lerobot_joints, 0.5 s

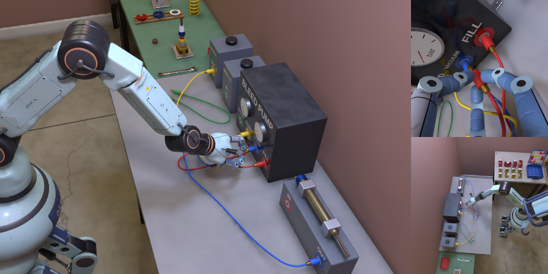R joints 7 33 108 -58 -27 -143, 633 12 945, 71 29 -64, -60 -22 -76, 13, tips 0 -17 147, 13 3 146, -13 3 146. Torso joints 278. Base. Camera 363 -894 1931, 13 70 -70, 99 -17 1
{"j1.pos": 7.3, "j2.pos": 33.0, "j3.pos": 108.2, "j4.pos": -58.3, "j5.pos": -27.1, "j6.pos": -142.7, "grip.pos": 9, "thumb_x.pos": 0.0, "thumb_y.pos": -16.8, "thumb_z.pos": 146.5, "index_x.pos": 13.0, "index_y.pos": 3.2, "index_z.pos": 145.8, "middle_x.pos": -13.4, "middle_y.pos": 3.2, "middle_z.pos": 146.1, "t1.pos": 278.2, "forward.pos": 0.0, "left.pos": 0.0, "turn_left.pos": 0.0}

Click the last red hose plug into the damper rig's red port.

{"j1.pos": 17.8, "j2.pos": 34.7, "j3.pos": 106.1, "j4.pos": -62.2, "j5.pos": -27.7, "j6.pos": -138.8, "grip.pos": 0, "thumb_x.pos": 0.0, "thumb_y.pos": -17.1, "thumb_z.pos": 146.3, "index_x.pos": -3.0, "index_y.pos": 1.2, "index_z.pos": 138.6, "middle_x.pos": 2.7, "middle_y.pos": 1.0, "middle_z.pos": 138.5, "t1.pos": 278.2, "forward.pos": 0.1, "left.pos": 0.1, "turn_left.pos": 0.0}
